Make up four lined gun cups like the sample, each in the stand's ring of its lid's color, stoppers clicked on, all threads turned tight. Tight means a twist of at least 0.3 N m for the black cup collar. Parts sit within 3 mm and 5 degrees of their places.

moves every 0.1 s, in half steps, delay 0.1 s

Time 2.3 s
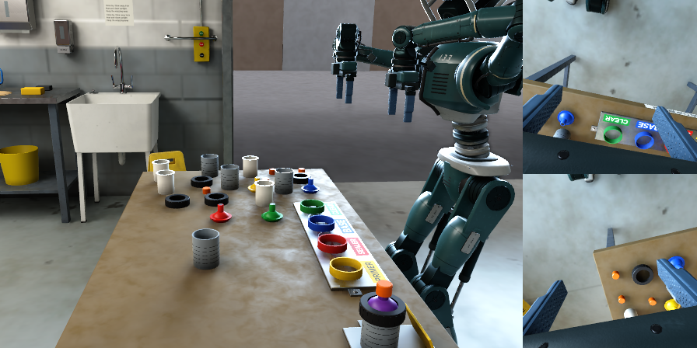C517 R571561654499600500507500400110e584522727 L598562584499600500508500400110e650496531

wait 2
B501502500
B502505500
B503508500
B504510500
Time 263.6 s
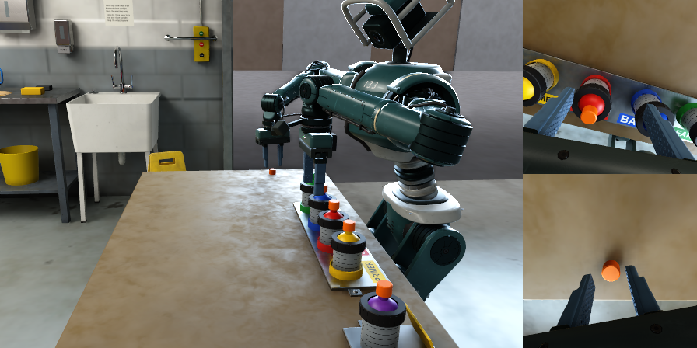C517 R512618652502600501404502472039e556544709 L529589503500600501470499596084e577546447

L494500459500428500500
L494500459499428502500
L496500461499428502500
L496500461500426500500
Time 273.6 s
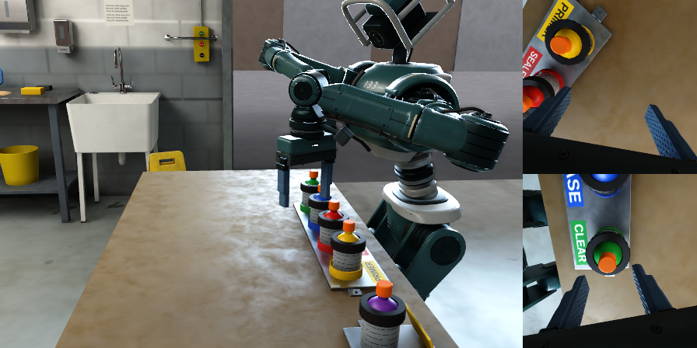C517 R536589564500600499404500473058e512522635 L521582469500600500416500445090e588547445

R491452539 L505438465
R494472523 L520450472
R497486513e504498511 L521466481498500499500e513490500
R498494506e503496505 L514480489e511486499
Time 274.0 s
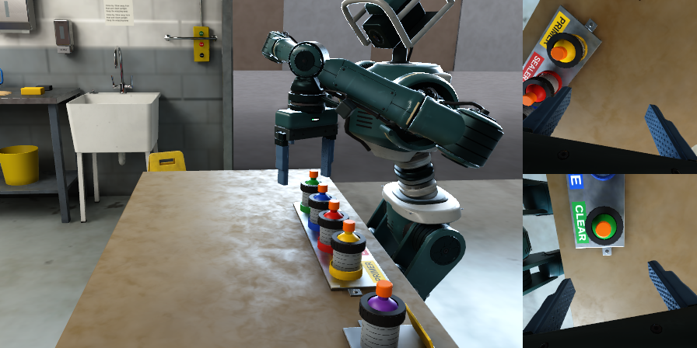C517 R533578573500600499404500473090e514517646 L521569462500600500416500446090e587546445

L511486493e512488502
Re502496501 L509492495500498500500e510492500
Le504496501
R501500498
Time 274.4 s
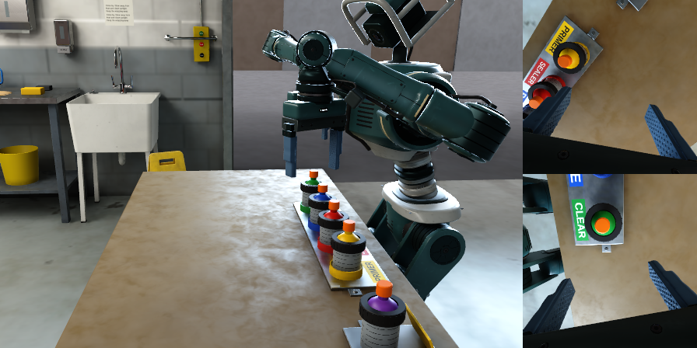C517 R533577573500600499404500473090e514516647 L524566460500600500416500445090e589543445

hold
hold
hold
hold
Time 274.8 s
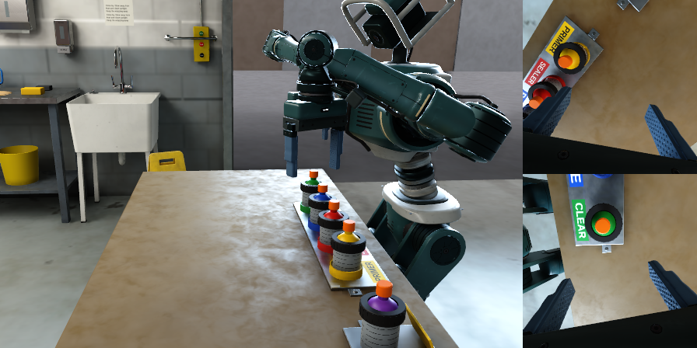C517 R533577573500600500404500473090e515516647 L524566460500600500416500445090e589543445

hold
hold
hold
hold
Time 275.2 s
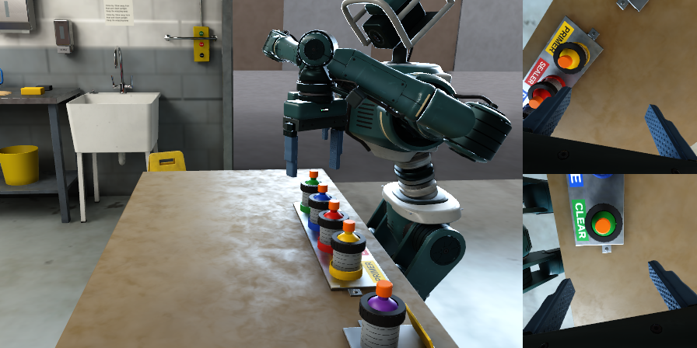C517 R533577573500600500404500473090e515516647 L524566460500600500416500445090e589543445

done
